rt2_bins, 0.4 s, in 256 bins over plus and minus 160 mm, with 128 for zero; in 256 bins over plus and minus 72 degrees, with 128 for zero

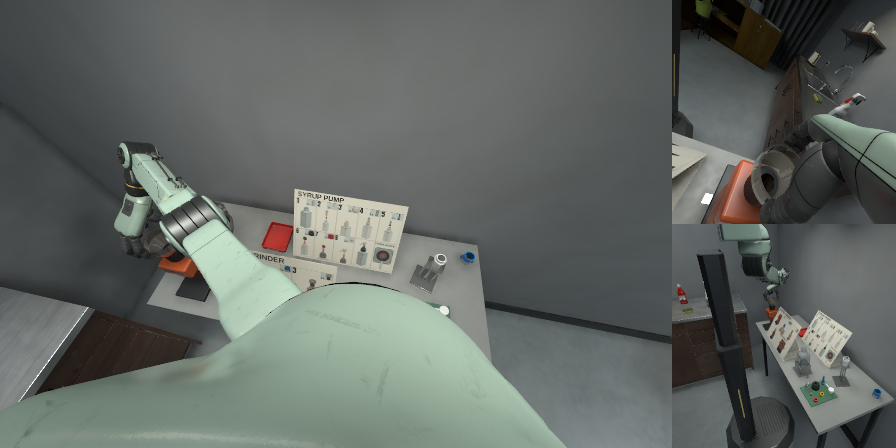R 350 621 297, 0 0 -100, -96 28 0, 84, tips 20 6 149, 31 108 150, 8 108 150, -14 52 67. Base. Head 12 57. Camera 98 14 961, 53 11 -84, 20 -98 0

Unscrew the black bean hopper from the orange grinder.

0 128 128 128 128 128 125 65 129 106 129 129 140 128 128 139 129 128 128 128 128 128 128 128 128
